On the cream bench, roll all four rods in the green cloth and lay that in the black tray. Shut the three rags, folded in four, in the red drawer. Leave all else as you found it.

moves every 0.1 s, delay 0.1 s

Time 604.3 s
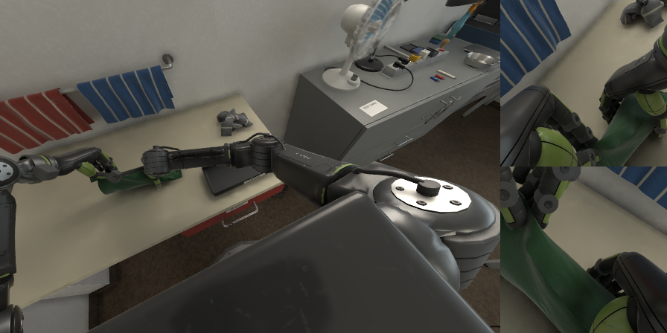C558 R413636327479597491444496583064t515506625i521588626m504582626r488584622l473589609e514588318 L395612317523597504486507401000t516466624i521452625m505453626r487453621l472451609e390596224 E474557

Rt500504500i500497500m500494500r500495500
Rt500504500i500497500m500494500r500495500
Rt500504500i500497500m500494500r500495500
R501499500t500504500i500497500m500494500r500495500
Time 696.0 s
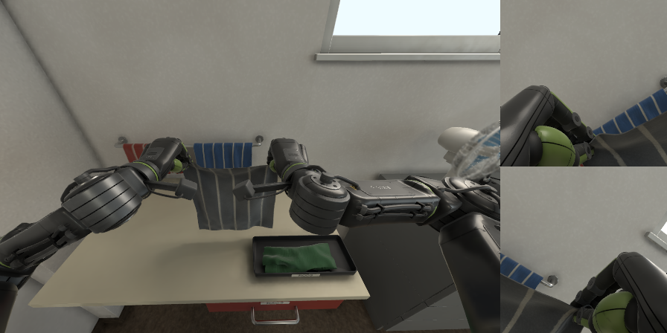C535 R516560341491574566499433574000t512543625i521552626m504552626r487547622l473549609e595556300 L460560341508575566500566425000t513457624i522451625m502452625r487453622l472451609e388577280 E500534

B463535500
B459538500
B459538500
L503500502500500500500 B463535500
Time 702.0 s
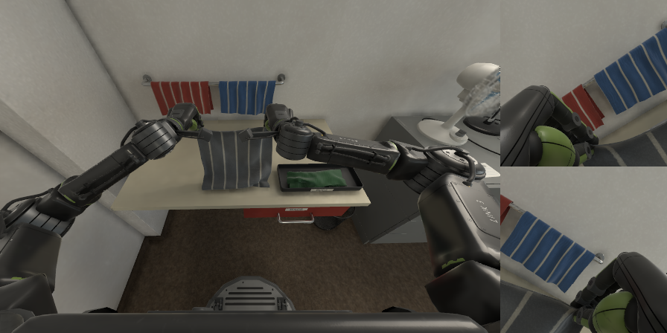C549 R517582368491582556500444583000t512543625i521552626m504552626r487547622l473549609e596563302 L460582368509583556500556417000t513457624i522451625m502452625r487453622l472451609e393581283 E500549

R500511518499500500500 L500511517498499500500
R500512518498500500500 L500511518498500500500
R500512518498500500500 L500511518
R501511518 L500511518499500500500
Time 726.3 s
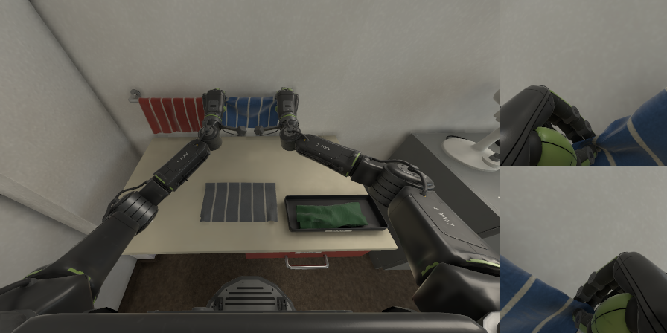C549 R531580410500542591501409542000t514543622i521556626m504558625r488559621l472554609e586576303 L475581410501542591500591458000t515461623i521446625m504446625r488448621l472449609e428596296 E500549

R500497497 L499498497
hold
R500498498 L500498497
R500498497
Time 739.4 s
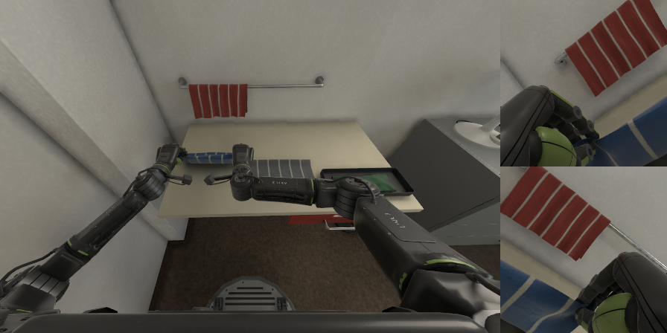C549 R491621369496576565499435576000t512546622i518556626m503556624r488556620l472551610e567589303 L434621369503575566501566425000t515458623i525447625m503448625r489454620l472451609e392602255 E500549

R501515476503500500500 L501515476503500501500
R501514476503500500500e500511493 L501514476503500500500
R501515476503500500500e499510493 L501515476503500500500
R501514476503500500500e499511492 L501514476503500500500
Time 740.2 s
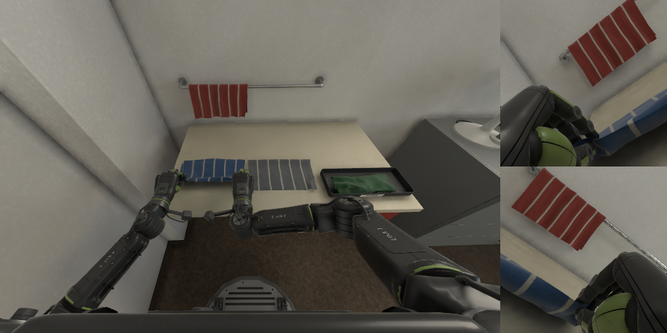C549 R491633349496570571499429570000t512546622i518556626m503556624r488556620l472551610e568599296 L434633349503570571501571430000t515458623i525447625m503448625r489454620l472451609e399613230 E500549

R500504490 L501503490
R501502495 L501501495
R501500498
hold
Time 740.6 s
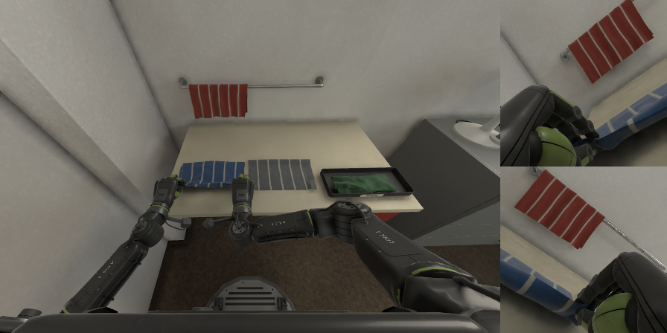C549 R491635346496570572499428570000t512546622i518556626m503556624r488556620l472551610e568602294 L434635345503570572501572430000t515458623i525447625m503448625r489454621l472451609e402614225 E500549

L501499499
hold
Rt506520490m501494498 L501499499501501500500
R501500499t505512495i502488495m501498499r500502500l500504500 L501499499t502485494i496509496m501503498r499495501l499495501
R501500498t503494500i502503499m501506500r499508501l499511500 L501500498t500502499i497496499m501492499r499490501l499487501
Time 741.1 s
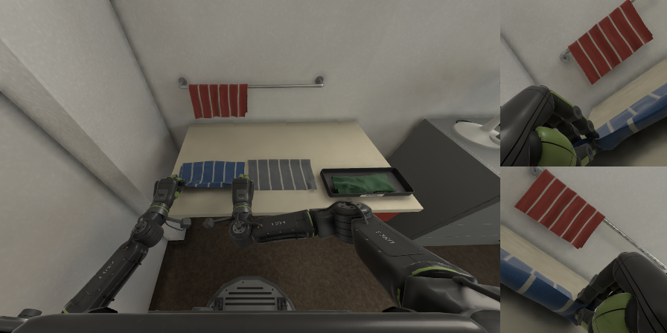C549 R491635346496570572499428570000t512546622i518556626m503556624r488556620l472551610e568602294 L434635345504569572500572431000t515458623i525447625m503448625r489454621l472451609e402614224 E500549

R501500497t503482502i503511499m501511501r499510501l500519500 L501500498t500514501i498487500m500485500r499478502l500480501
R501500497t502479503i501512499m500510501r500510501l501514500 L501500498t501517502i499486500m500487500r500483501l501485500
R501501498t501483502m500507501 L501500498t500516502i499488500m500490500r500489500
Rt500493501i500504500m500502500l501502499 L500500498t500507501i499496500m500496500l501497499
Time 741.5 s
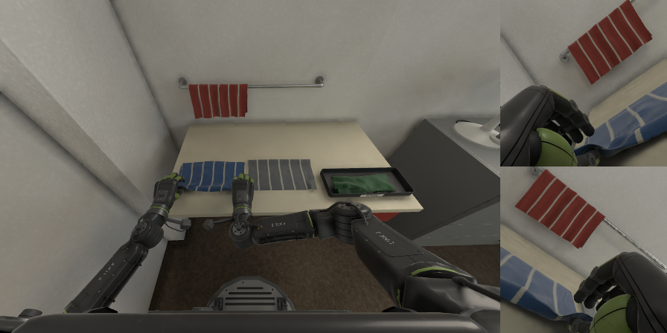C549 R491635345496570572499428570022t515529624i521566625m504566625r488567621l472568610e568602294 L434635345504569572500572431021t515471624i522434625m504435625r488434622l472433610e403614224 E500549

Rt500499500 Lt500501500m500499500
Ri500499500 L501499499t500499500
Rl500501500 Ll500499500
hold
R501499499
hold
R501499497 L501499497
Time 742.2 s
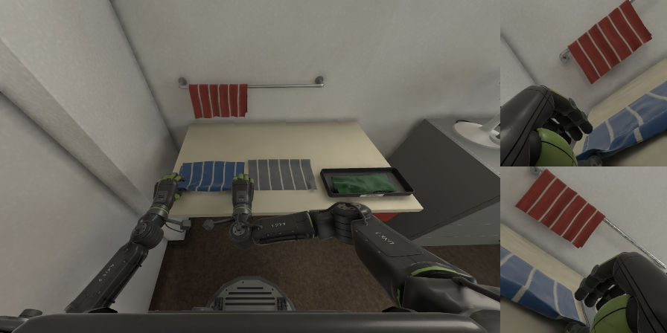C549 R491636345496570572499428570026t515527624i521567625m504567625r488568622l473570609e568602294 L434636344504569572500572431026t515474624i521433625m504433625r488433622l472430609e403614223 E500549

R501499494 L501498494499499500500
R501498489499500501500 L501497489498499501500
R501496484497500501500 L501495484496500501500e483486495
R501491481494500500500 L501491482494500500500e473478499
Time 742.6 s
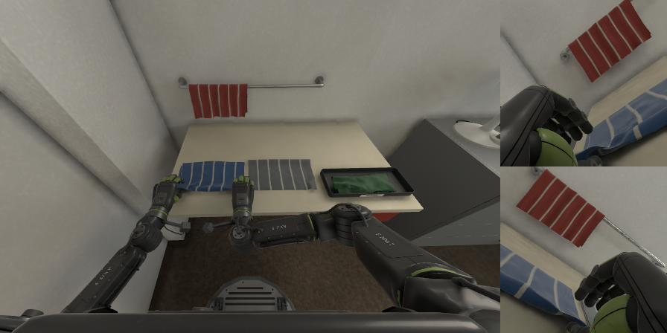C549 R491635341496571571500429571026t515526624i521567625m504567625r488568622l473570609e568603293 L434635341503571570500570429026t515474624i521433625m504433625r488433622l472430609e402613221 E500549

R501486480490500500500e503496503 L501486482491500500500e467471505
R502482484487499500500 L503482485488501500500
R505478491486498499500 L505478490485502500500
R508476496485496499500 L507476495484504501500
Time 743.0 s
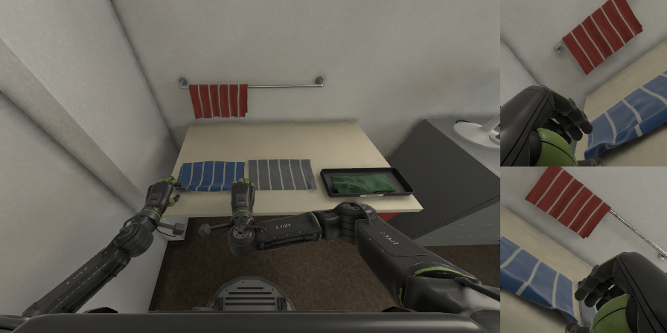C549 R491630334496581558499442581026t515526624i521567625m504567625r488568622l473570609e570602294 L435630334504581559500559419026t515474624i521433625m504433625r488433622l472430609e389602224 E500549

R512476499486493499500 L509476498485506501500
R513477500488492499500e522480509 L511477500487508501500
R513480501490492499500 L511480500490508501500
R511484501493493500500 L510484501492506500500
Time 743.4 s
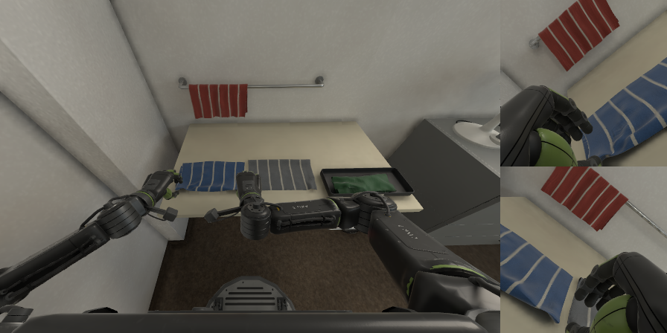C549 R496620332492591540489459591026t515526624i521567625m504567625r488568622l473570609e578595297 L438620332506591540490541409026t515474624i521433625m504433625r488433622l472430609e377586237 E500549

R509489500495495500500 L508488501494505500500
R506493500497497500500 L505492500
R503496500
hold
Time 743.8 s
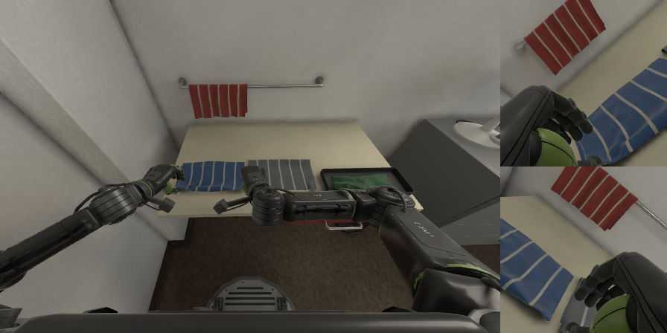C549 R499617333490594533483466592026t515526624i521567625m504567625r488568622l473570609e584590298 L441616333508594533485534407026t515474624i521433625m504433625r488433622l472430609e375581243 E500549

hold
L501499499500501500500
hold
L501498499500500500500
hold
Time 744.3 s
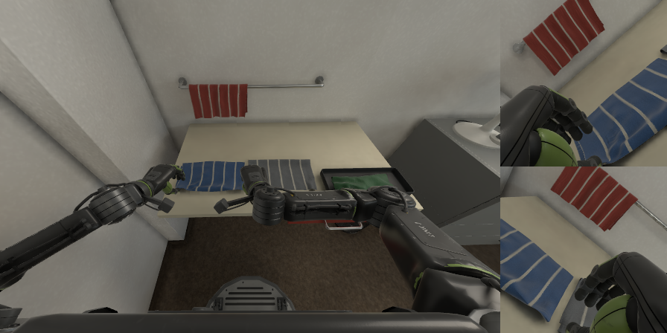C549 R499616333490594533483465592026t515526624i521567625m504567625r488568622l473570609e584590298 L441616333509594533484534407026t515474624i521433625m504433625r488433622l472430609e375581243 E500549

hold
B495496500
B487490500
B478483500
L504497496 B469477501
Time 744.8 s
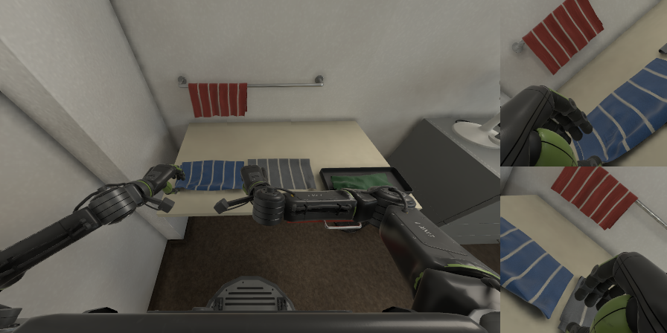C549 R499617332490594533483466592026t515526624i521567625m504567625r488568622l473570609e586590296 L442617332509594533484534407026t515474624i521433625m504433625r488433622l472430609e376581242 E500549

B462471501
B456467500
B452464500
B449462501
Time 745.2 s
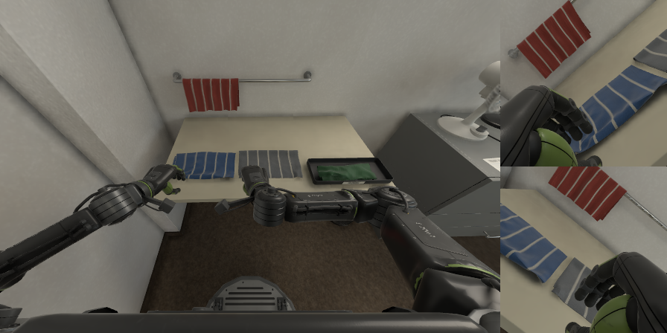C549 R499616332490594533483465592026t515526624i521567625m504567625r488568622l473570609e585590297 L442616332509594533484534407026t515474624i521433625m504433625r488433622l472430609e375581243 E500549

B448460501
B449461500
B451463500
B455467501
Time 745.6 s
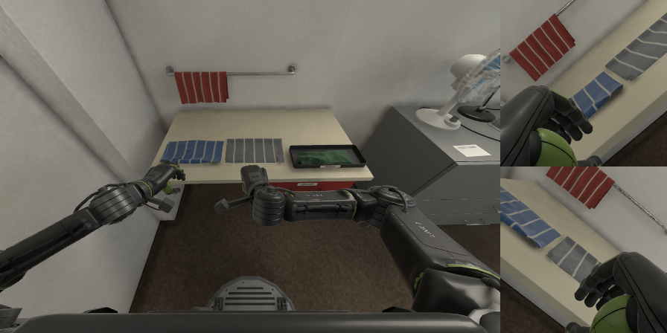C549 R499616333490594533483465592026t515526624i521567625m504567625r488568622l473570609e585590298 L441616333509594533484534407026t515474624i521433625m504433625r488433622l472430609e375581244 E500549

B460470501
B468476500
B476481500
B485488500
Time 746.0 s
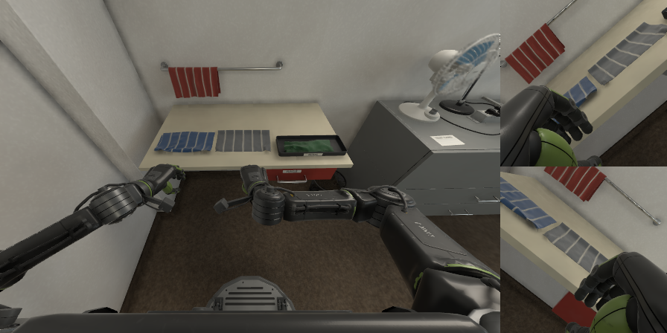C549 R498616333490594534483465592026t515526624i521567625m504567625r488568622l473570609e584590299 L441616333509594533484534407026t515474624i521433625m504433625r488433622l472430609e374581244 E500549

B493495500
hold
hold
hold
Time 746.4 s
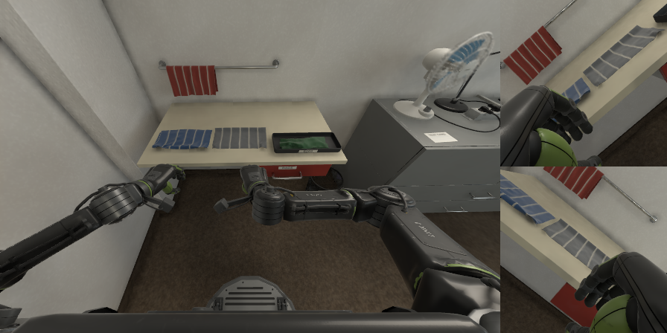C549 R498616333490594534483465592026t515526624i521567625m504567625r488568622l473570609e584590298 L441616333509594533484534407026t515474624i521433625m504433625r488433622l472430609e375581244 E500549

hold
hold
R507500500502501500500t500492500i500508500m500508500r500507500l500508500 L503496499500502500500
R513501503504502500500 L503493500499504500500
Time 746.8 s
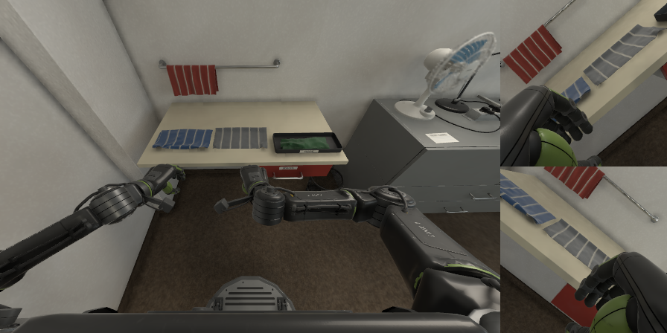C549 R499616333490594533483465592026t515526624i521567625m504567625r488568622l473570609e584590298 L441616333509594533484534407026t515474624i521433625m504433625r488433622l472430609e375581243 E500549

R520504506506502501500 L503490502497507501500
R526506507507503501500 L505489502496509501500
R532508508509504501500e527499484 L507487502496511501500
R535510510511504501500 L507486502496513502500
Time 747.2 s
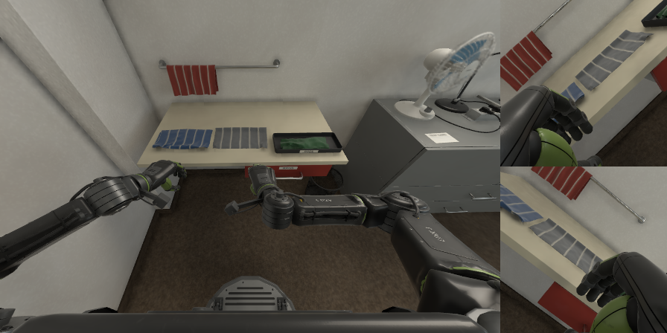C549 R507618336491591541487458590041t515519624i521575625m504575625r488575622l473578609e592591293 L443613333511595529475530408026t515474624i521433625m504433625r488433622l472430609e374577246 E500549

R536513511511504501500 L507487503495513502500
R536514511511505500500 L508488503495513502500
R535516511511505500500e520501480 L508489503496513503500
R534518511512504500500e517501482 L507490503496513504500
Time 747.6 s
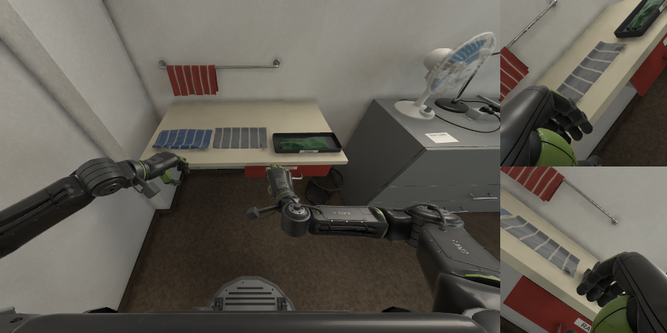C549 R522623341493583556493444582042t515519624i521575625m504575625r488575622l473578609e603591284 L445608335513597519457523413026t515474624i521433625m504433625r488433622l472430609e374574252 E500549

R532520510512504500500e513503483 L507491503496513504500
R530521510511504500500e508505485 L508492503496512504500
R527521509509504500500e504506489 L507494503496511504500
R523519508508504500500e501506492 L506495502497510504500
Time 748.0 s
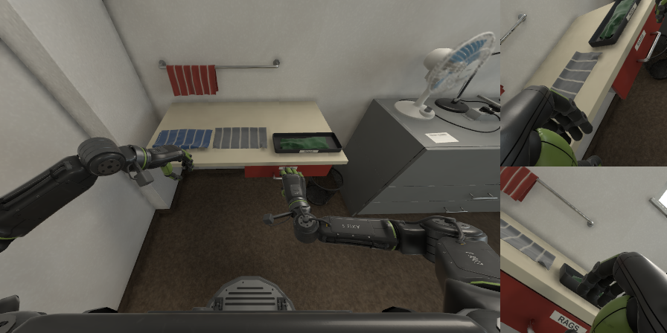C549 R536632347497572570497430572042t515519624i521575625m504575625r488575622l473578609e609592277 L448605336510599511439515422026t515474624i521433625m504433625r488433622l472430609e376575259 E500549

R516514506506503500500 L505496501498507503500
R511510503505501500500 L503497500499505503500
hold
hold
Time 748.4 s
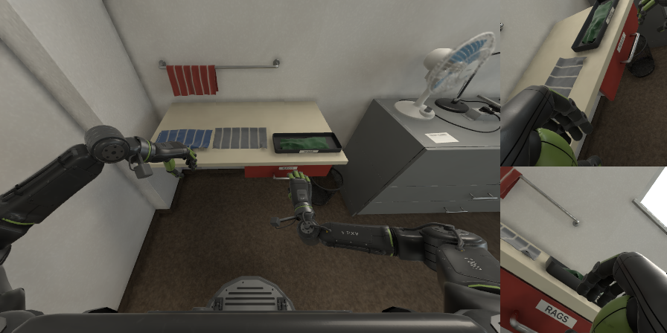C549 R543639350500564576500424564042t515519624i521575625m504575625r488575622l473578609e609594274 L450604337506600506430509430026t515474624i521433625m504433625r488433622l472430609e379576265 E500549

hold
R500499500 L501499500
hold
Rt500506500i500496500m500495500r500495500l500495500
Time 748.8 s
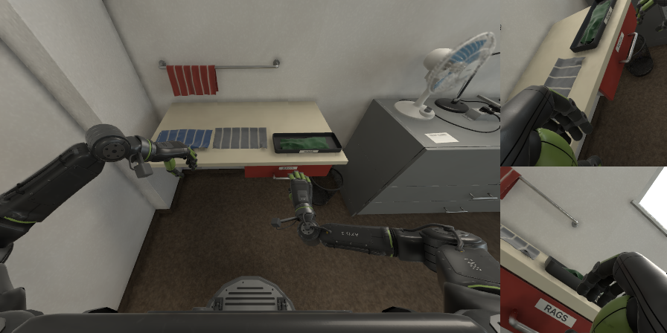C549 R544639350500564577500423564042t515519624i521575625m504575625r488575622l473578609e609595274 L450604337506600506429509430026t515474624i521433625m504433625r488433622l472430609e379576265 E500549

R501501501
R502504504499501500500t500505500i500496500m500495500l500495500
R502508507498501500500t500503500m500499500
R502510509498500500500t501509498i500495499m500498499 L500499499
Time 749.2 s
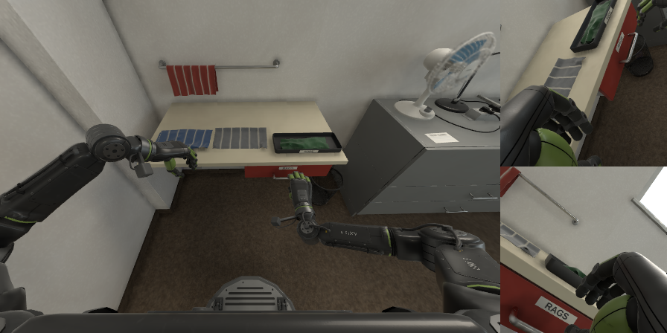C549 R544641351500565576501424565032t515524624i521571625m504570625r488570622l472573609e609595274 L450604337506600506429509430026t515474624i521433625m504433625r488433622l472430609e379576265 E500549

R503512511498500500500t500502500i500499500m500499500
R503514513498500500500t500498500
R502515514498500500500
R502515514498500500500
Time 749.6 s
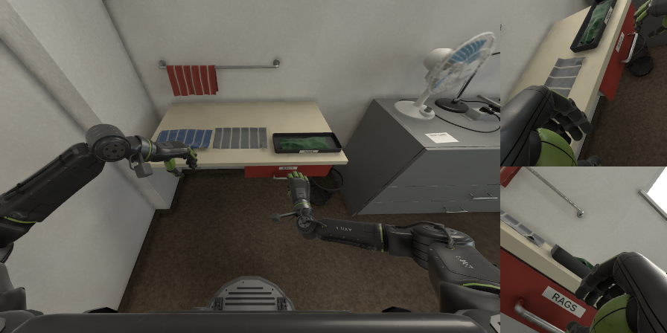C549 R545647357500567574500426567028t515526624i521569625m504569625r488570622l472572609e606596276 L450604337506600506429509430026t515474624i521433625m504433625r488433622l472430609e379576265 E500549

R503515514498501500500e491502508
R502515514498501500500
R502515514
R502514514499500500500
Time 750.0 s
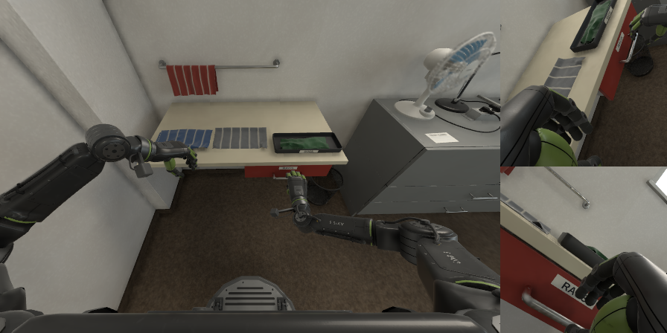C549 R546654363501569572501428569030t515524624i521570625m504569625r488570622l472572609e602598279 L450604337506600506429509430026t515474624i521433625m504433625r488433622l472430609e379576265 E500549

R501514513
R502513514499500500500
R501513513
R501510511499500500500
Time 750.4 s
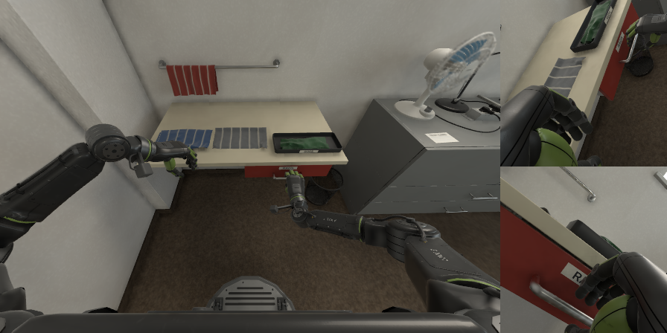C549 R547661370501570571501429570030t515524624i521570625m504569625r488570622l472572609e597600281 L450604337506600506429509430026t515474624i521433625m504433625r488433622l472430609e379576265 E500549

R501508508
R501505505
R500502502
hold
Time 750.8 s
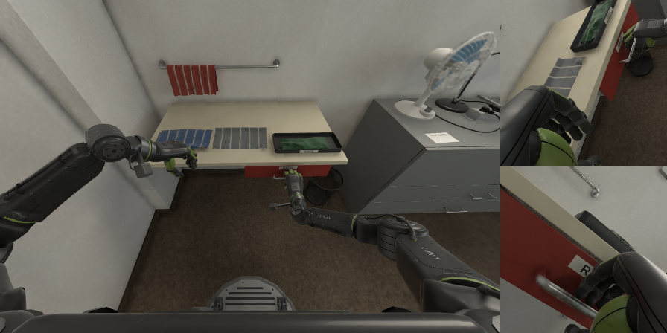C549 R547664373501571571501429571030t515524624i521570625m504569625r488570622l472572609e593602282 L450604337506600506429509430026t515474624i521433625m504433625r488433622l472430609e379576265 E500549

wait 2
Rt500504500i500496500m500495500r500495500l500495500
hold
Ri500496500m500495500r500495500l500495500
Rt500504500i500496500m500495500r500495500l500495500
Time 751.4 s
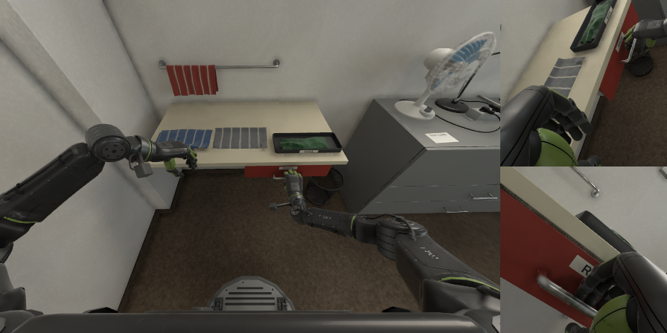C549 R547664373501571571501429571025t515527624i521567625m504566625r488567622l472569609e593602282 L450604337506600506429509430026t515474624i521433625m504433625r488433622l472430609e379576265 E500549

R501499499i500496500m499500500r499500500l500495500
Rt500503500i500496500m500501499r500501500l500495500
Rt500503500m500501499l500495500
Rt500503500i500501500l500495500
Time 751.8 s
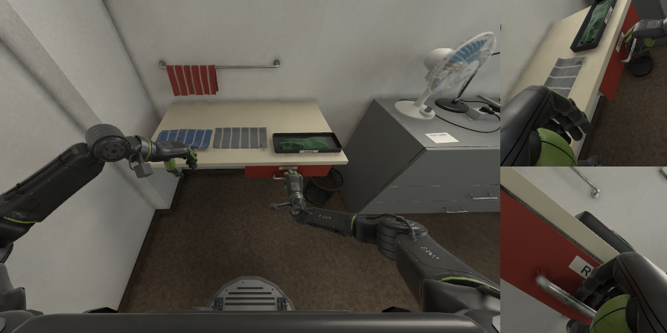C549 R547664374501571571501429571019t515530624i521563625m504565626r487566622l472563609e593602282 L450604337506600506429509430026t515474624i521433625m504433625r488433622l472430609e379576265 E500549

Rt500504500l500495500
Rt500504500l500495500
Rl500495500
Rt499503500i500499500m500500501
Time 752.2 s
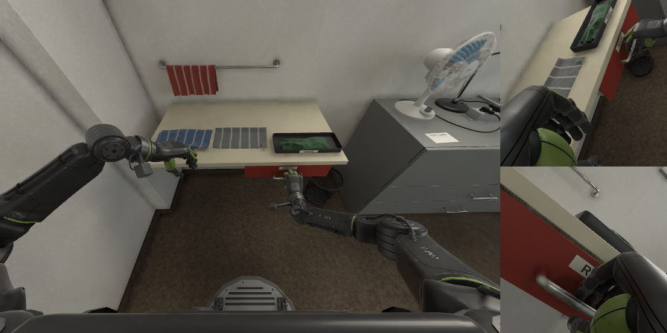C549 R547664373501571571501429571016t516534624i521565626m504566625r488567622l472557609e593602282 L450604337506600506429509430026t515474624i521433625m504433625r488433622l472430609e379576265 E500549

Rt499503500
Rt500503500
Rt500504500m500500499
Rm500500499
Rt500503500
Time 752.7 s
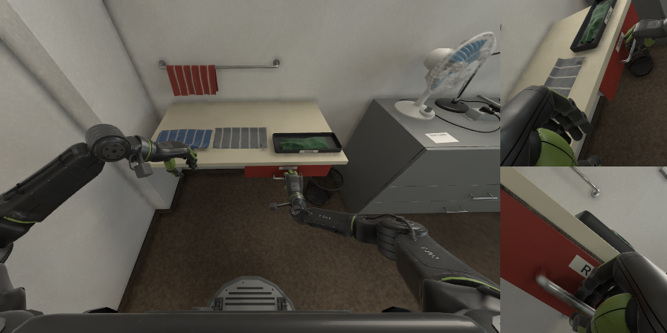C549 R547664373501571571501429571011t515539624i521565626m504566626r488567622l472553609e593602282 L450604337506600506429509430026t515474624i521433625m504433625r488433622l472430609e379576265 E500549

Rt500501500i500498500r500499500l500503500
Rt501511496i500492498m500496499r500498499l501508500
Rt503523489i499485495m500493498r500496499
Rt504531483i499481493m500490497r500495498
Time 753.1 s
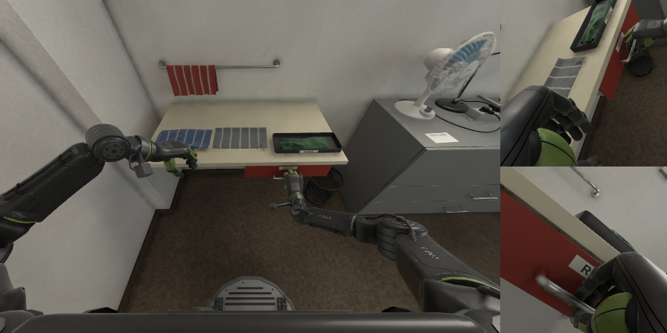C549 R547664373501571570501430571007t515542624i521563626m504565625r488566622l472558609e593602282 L450604337506600506429509430026t515474624i521433625m504433625r488433622l472430609e379576265 E500549

Ri499482493
Ri499481493r500495499l500499500
hold
Rt504528485m501491496
Rr501494498l500498500
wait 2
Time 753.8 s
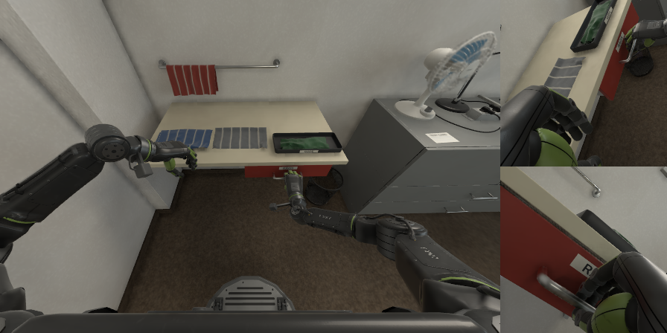C549 R547665373501571570500430571004t515544623i520562625m504564625r488565621l473560609e593602282 L450604337506600506429509430026t515474624i521433625m504433625r488433622l472430609e379576265 E500549

R500497496
R500497493
R500497488
R500497483e507499496
R500497480e508499495
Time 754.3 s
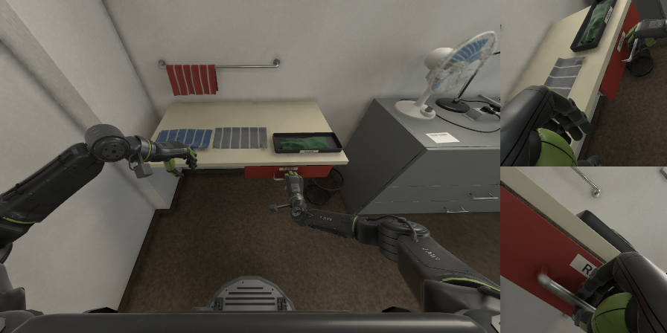C549 R547665371501571570500430571004t515544623i520562625m504564625r488566621l473560610e593602281 L450604336506600506429508430026t515474624i521433625m504433625r488433622l472430609e379576264 E500549

R500497479e508500493
R500497478501500501500e508501492
R500497478
R499497478
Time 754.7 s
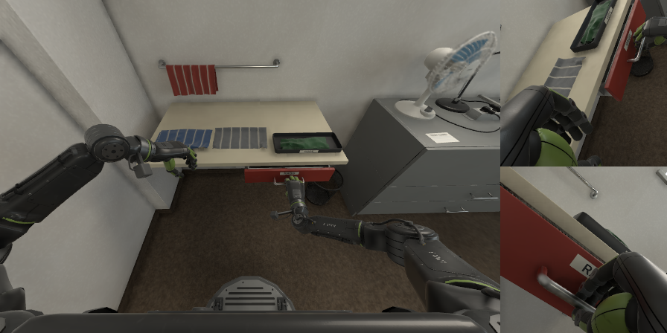C549 R547665364501571571500429571004t515544623i520562625m504564625r488566621l473560610e597602279 L450604336506600506429509430026t515474624i521433625m504433625r488433622l472430609e379576264 E500549

R499498478
R499498478
R499497478
R499498478
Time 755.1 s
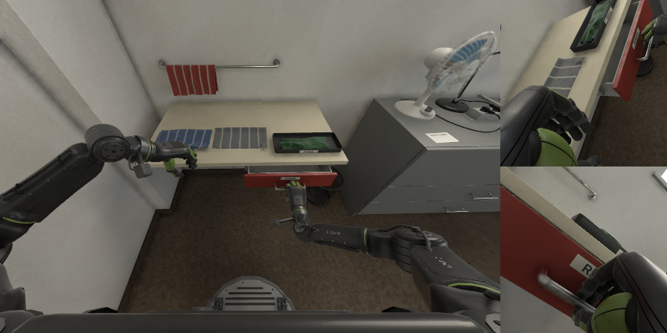C549 R547665356501571571500429571004t515544623i520562625m504564625r488566621l473560610e600602275 L450604337506600506429509430026t515474624i521433625m504433625r488433622l472430609e379576264 E500549

R499498478
R498498478t504527485r500495499l500499499
R498498478e505499495
R498497478
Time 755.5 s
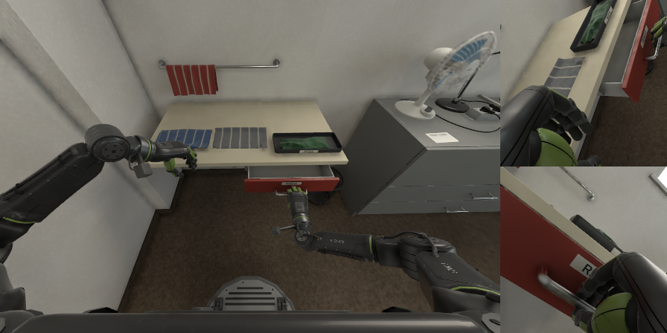C549 R547665349501571571500429571004t515544623i520562625m504564625r488566622l472560609e602603272 L450604337506600506429509430026t515474624i521433625m504433625r488433622l472430609e379576264 E500549

R498497478
R498498478
R498498478
R497498479
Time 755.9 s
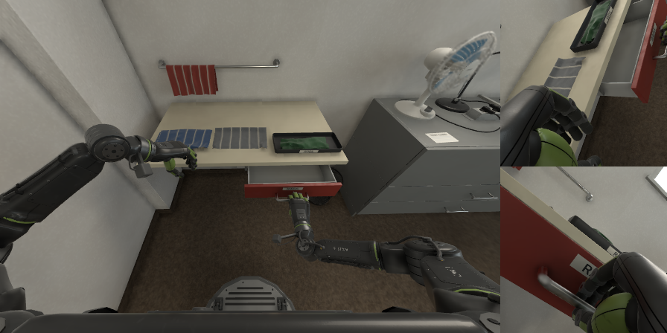C549 R547665342501571571501429571004t515544623i520562625m504564625r487566622l472560609e604603269 L450604337506600506429509430026t515474624i521433625m504433625r488433622l472430609e379576264 E500549

R497498481
R497498484
R497498488t504526487r501494498
R497498491
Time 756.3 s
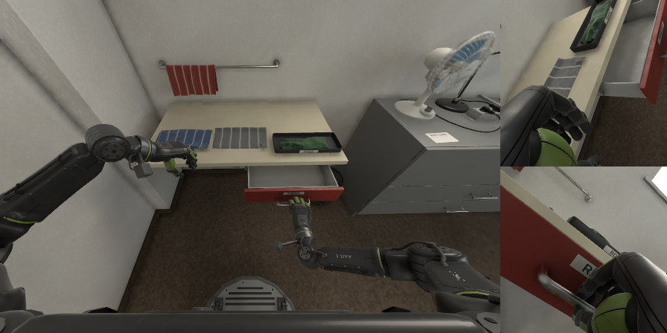C549 R547665336501571571501429571004t515544623i520562625m504564625r487566622l472560609e605603267 L450604337506600506429509430026t515474624i521433625m504433625r488433622l472430609e379576265 E500549

hold
R497498494500499501500
hold
hold
